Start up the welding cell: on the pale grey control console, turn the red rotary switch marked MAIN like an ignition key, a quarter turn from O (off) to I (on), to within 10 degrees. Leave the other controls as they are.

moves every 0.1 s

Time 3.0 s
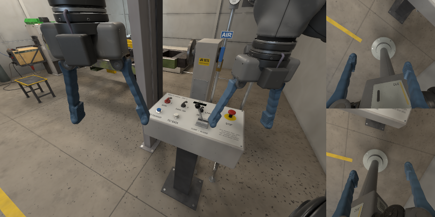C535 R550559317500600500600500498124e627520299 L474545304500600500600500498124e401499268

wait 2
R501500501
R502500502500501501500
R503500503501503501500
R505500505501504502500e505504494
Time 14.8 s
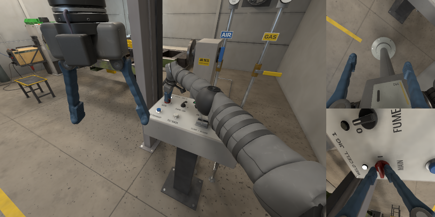C535 R506614454491592538450529418020e538555350 L472541308500600500600500498124e399495272

R499496497500500500510
R501485493
R502471484500500500521e549491504
R507452475
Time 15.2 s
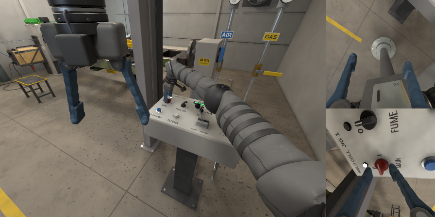C535 R508613447491592538450529418050e547557347 L474545304500600500600500498124e401499268

R509444463
R512444454
R512453452
R511466458
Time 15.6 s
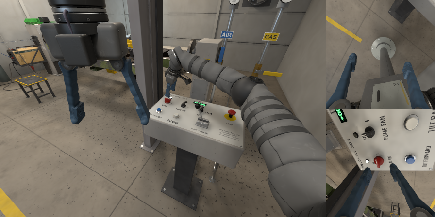C534 R511596434491592539450530419050e569550346 L474545304500600500600500498124e401499268

R508479470
R504490482
hold
R500499497
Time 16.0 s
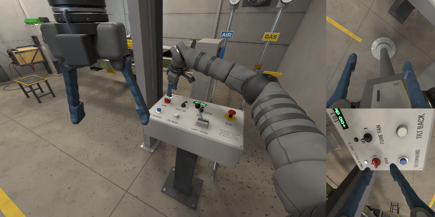C534 R513592428491592538450529418050e576547345 L474545304500600500600500498124e401499268

hold
hold
hold
hold
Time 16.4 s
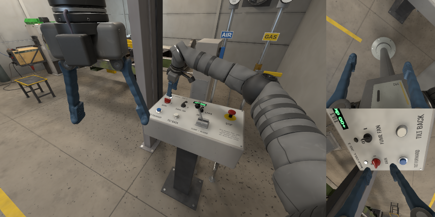C535 R513592428491592538450529418050e576547345 L474545304500600500600500498124e401499268

hold
hold
hold
hold
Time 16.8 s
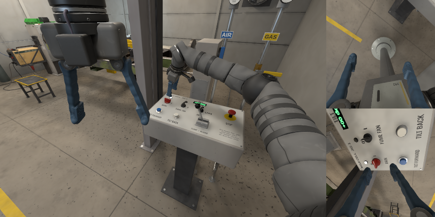C535 R513592428491592538450529418050e576547345 L474545304500600500600500498124e401499268

done
